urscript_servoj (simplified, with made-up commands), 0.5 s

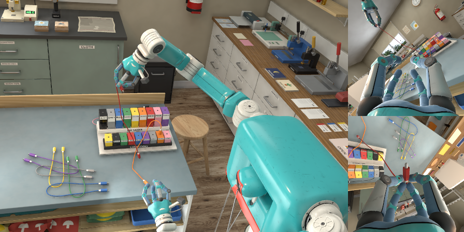R joints 83 77 -40 92 78 -104 54, 519 -431 454, 49 -15 -86, 77 -38 51, 9, tips 0 -13 123, 15 0 123, 0 9 121, -8 0 121. L joints 56 20 -80 81 -141 -31 -70, 417 -149 181, 8 -96 25, -100 -9 1, 30, tips 0 22 124, 22 0 123, 0 -22 123, -22 0 123. Torso joints 519. Base. Camera 672 727 1123, -26 -78 -56, -96 23 12
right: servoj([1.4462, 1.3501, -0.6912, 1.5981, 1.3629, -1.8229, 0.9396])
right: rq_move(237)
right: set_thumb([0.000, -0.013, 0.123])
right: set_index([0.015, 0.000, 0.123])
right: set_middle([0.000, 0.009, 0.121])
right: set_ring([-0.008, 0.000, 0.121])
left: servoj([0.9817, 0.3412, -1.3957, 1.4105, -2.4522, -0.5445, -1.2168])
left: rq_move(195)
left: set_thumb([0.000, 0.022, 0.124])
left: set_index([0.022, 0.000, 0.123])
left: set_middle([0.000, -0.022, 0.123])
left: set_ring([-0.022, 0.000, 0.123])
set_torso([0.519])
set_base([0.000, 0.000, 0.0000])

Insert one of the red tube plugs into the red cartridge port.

right: servoj([1.5253, 1.3275, -0.6575, 1.5668, 1.2744, -1.8313, 1.1715])
right: rq_move(255)
right: set_thumb([0.000, -0.002, 0.117])
right: set_index([-0.001, 0.000, 0.115])
right: set_middle([0.000, -0.003, 0.114])
right: set_ring([0.003, 0.000, 0.114])
left: set_middle([0.000, -0.021, 0.123])
set_base([0.000, 0.000, -0.0002])
